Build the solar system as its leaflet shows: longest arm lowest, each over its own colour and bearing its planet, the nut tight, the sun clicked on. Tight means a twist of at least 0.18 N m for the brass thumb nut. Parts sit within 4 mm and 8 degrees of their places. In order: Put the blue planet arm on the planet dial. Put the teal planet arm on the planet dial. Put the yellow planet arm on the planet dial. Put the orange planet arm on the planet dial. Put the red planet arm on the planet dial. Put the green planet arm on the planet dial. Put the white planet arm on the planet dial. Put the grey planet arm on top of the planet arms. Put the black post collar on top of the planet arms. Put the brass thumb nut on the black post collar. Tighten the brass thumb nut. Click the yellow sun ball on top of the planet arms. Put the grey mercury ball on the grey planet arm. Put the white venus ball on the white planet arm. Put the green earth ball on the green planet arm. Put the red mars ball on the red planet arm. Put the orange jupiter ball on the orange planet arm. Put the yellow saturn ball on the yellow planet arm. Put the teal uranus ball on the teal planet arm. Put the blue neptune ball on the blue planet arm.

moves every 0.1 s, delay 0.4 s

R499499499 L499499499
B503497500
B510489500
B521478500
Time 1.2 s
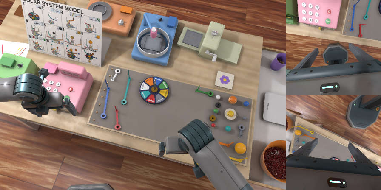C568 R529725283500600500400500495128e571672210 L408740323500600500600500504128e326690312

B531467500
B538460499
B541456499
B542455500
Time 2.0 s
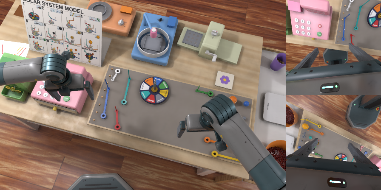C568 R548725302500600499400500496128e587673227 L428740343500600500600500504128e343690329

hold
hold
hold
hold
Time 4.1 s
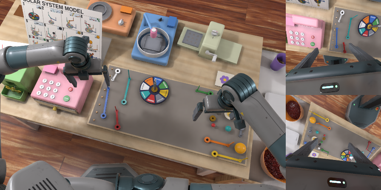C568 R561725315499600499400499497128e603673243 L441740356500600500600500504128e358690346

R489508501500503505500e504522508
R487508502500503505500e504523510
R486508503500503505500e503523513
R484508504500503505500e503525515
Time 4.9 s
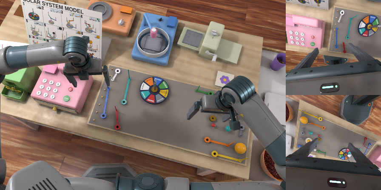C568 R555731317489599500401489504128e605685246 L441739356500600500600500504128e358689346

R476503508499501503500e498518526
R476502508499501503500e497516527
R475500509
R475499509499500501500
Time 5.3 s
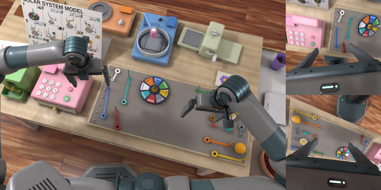C568 R549733319483599499402483507128e606692252 L441740356500600500600500504128e358690346

R475498509
R476496508e493506535
R477495508499500499500e494483524 Le501502499
R478492507500500498500e494476522
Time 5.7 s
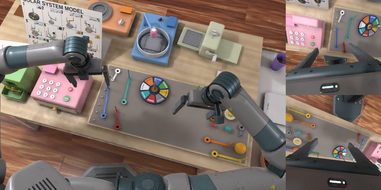C568 R541735322480598498402480508128e605698262 L441739356500600500600500504128e358689346

R477490507500500496500e492474526
R476488508500500495500e491475530
R479490507500500495500e489477529
R483490506500500495500e490480525
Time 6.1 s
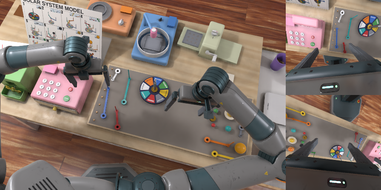C568 R534735325480598497402480508128e603702273 L441740357500600500600500504128e358690346

R487490504501500495500e491484521
R489490503501500495500e490483520
R490491502501501495500e490483518
R491491502501501495500e490482516
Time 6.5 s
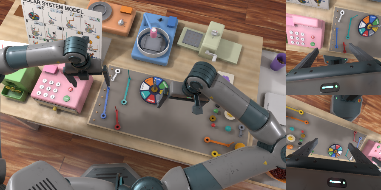C568 R527732328485599497401485508128e600694282 L441740356500600500600500504128e358689345

R493491501501501495500e492485513
R494492501501501495500e492485512
R495493501501501496500e493485509
R496493501501501496500
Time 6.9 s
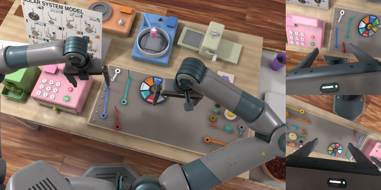C568 R523729329491600498401491508128e597688288 L441740356500600500600500504128e358689346

R497494500501501497500
R498495499
R498497499
R498498499501500499500
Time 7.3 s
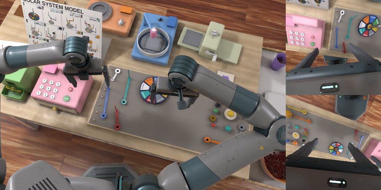C568 R521726330497600499401497510128e594683292 L441740356500600500600500504128e358689346

hold
hold
R499498499
hold
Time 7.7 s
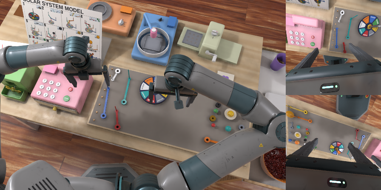C568 R520725331499600500401499510128e593680293 L441740356500600500600500504128e358689346

hold
hold
hold
R498498498
hold
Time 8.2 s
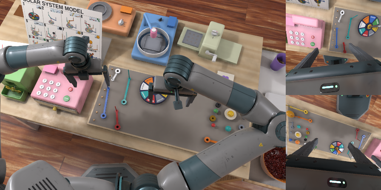C568 R520725331500600500401500510128e593680294 L441740356500600500600500504128e358689346

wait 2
R492502499500511500460e496495505 L484494497e484488495
R483506500500523500460e492491511 L467489494e468481490
R471511501499539500460e486485519 L446482492e447476482
R462515502499549500460e481485527 L433480489e437473475
R455520504500554500464e475485534 L426477489e432477469
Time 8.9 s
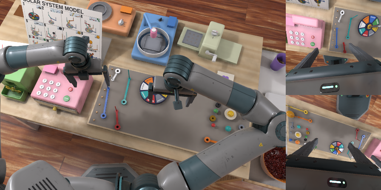C568 R520724330500600500401500510128e593680294 L441740356500600500600500504128e358689346

R450524504500556500500e469486540 L425477488e433484466
R446528504500556500500e463487545 L426479487e437494464
R442530505500556501500e456489548 L426480488e439498462
R439532505500555501500e450491550 L426481488e442491456
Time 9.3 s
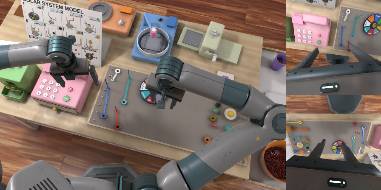C568 R512728331500600500411500546051e589675299 L426735354500600500600500504128e343682340

R437534504501555501500e445494550 L429483489e446490455
R437536504501554501500e441498549 L434486489e453494456
R438538504501555501500e438503547 L448493491e464502466
R439541506500556501500e436508544 L462499493
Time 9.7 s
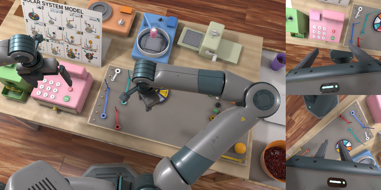C568 R495737333501600499459501591044e577670314 L401728351500600501600500504128e320677328

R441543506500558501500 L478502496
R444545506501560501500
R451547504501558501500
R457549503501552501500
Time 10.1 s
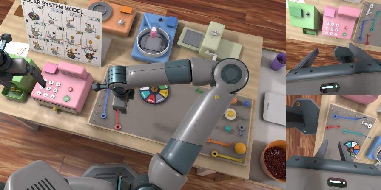C568 R474749335501600500522500598044e557668331 L378723347500600500600500504128e303675312

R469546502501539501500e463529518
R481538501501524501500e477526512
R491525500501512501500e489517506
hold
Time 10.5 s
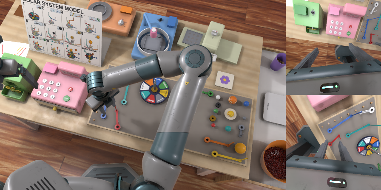C568 R454765337501600499579499561044e535673344 L372724346500600500600500504128e299677308

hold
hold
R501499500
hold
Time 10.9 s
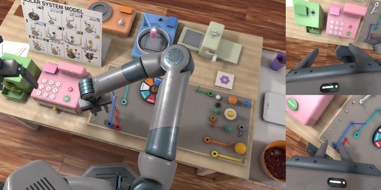C568 R446779337501600500596499529044e524682349 L372724346500600500600500504128e299676309

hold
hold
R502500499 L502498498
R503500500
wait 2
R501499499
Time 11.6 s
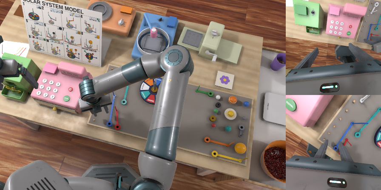C568 R445780338500600500596500528044e524683349 L372724346500600500600500504128e299677309

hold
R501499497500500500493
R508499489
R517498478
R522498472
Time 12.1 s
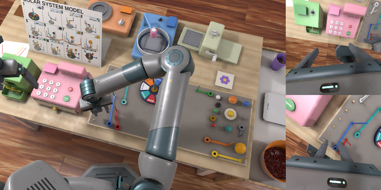C568 R446780338500600500596500528044e525683349 L373724346500600500600500504128e299676309

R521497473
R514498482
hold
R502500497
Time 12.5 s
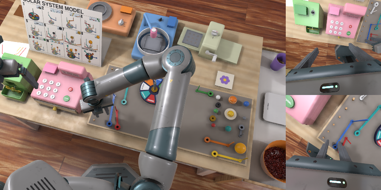C568 R448780335500600500596500528037e526683348 L372724346500600500600500504128e299676309

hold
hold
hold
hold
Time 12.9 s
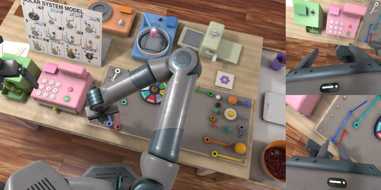C568 R453779328500600500596500528037e531683347 L373724346500600500600500504128e299676309

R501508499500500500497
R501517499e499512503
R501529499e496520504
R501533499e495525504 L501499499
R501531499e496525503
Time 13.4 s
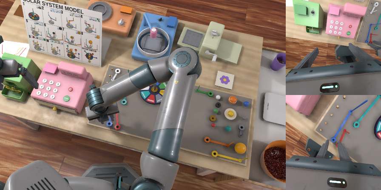C568 R453779328500600500596500528037e531683347 L373724346500600500600500504128e299676309

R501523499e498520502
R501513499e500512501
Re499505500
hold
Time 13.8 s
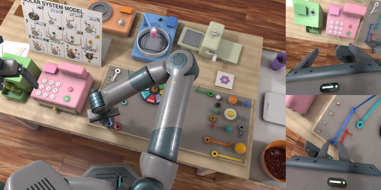C568 R453789328501600500596500528034e529688348 L373724346500600500600500504128e299677309

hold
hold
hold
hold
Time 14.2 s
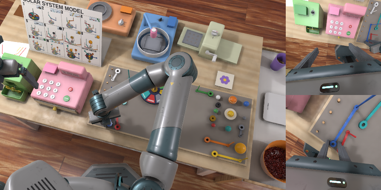C568 R454794328500600500596500528034e529693349 L373724346500600500600500504128e299676309

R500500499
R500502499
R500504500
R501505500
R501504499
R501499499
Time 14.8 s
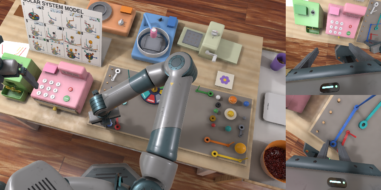C568 R453794328500600500596500528034e529693349 L373724346500600500600500504128e300677309

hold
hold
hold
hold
